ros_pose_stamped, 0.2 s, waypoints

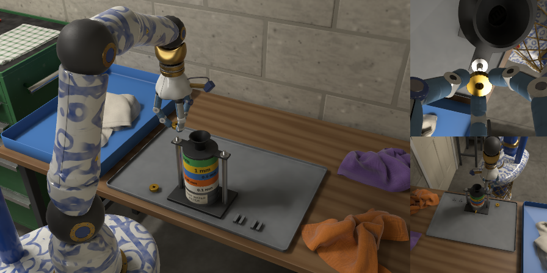R 416 165 237, 0 0 -100, -98 -21 0, 22, tips 0 -19 146, 18 10 146, -16 9 146. Base. Camera -129 -690 912, 49 65 -58, 79 -61 -3
pose: {position: {x: 0.4157, y: 0.1655, z: 0.2368}, orientation: {x: 0.778, y: -0.629, z: 0.001, w: 0.000}}
gripper: {position: 0.0224}
thumb: {thumb_x: 0.0000, thumb_y: -0.0189, thumb_z: 0.1465}
index: {index_x: 0.0176, index_y: 0.0098, index_z: 0.1463}
middle: {middle_x: -0.0161, middle_y: 0.0091, middle_z: 0.1458}
base: {forward: 0.0000, left: 0.0000, turn_left: 0.000}

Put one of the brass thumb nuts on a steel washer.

pose: {position: {x: 0.4147, y: 0.1657, z: 0.2245}, orientation: {x: 0.778, y: -0.629, z: 0.001, w: 0.001}}
gripper: {position: 0.0079}
thumb: {thumb_x: 0.0000, thumb_y: -0.0113, thumb_z: 0.1432}
index: {index_x: 0.0086, index_y: 0.0048, index_z: 0.1423}
middle: {middle_x: -0.0091, middle_y: 0.0041, middle_z: 0.1428}
base: {forward: 0.0001, left: 0.0000, turn_left: 0.000}
